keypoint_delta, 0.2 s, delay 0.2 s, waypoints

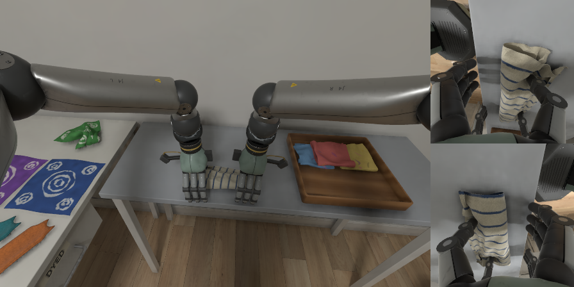R 93 533 414, -12 99 -6, -9 -7 -99, 90, tips 0 -55 145, 23 53 146, 0 53 147, -23 53 147. L -48 532 417, 11 99 -8, 9 7 99, 90, tips 0 54 145, 23 -53 147, 0 -53 147, -23 -53 147. Base. Camera 554, 0 65 76, 100 0 0

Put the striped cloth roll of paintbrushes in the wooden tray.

R501502500498499495498499504t500503501i500500501m500500500r500500500 L500502499499498497500501506t500498501i500500500m500500500r500500500 B488500500
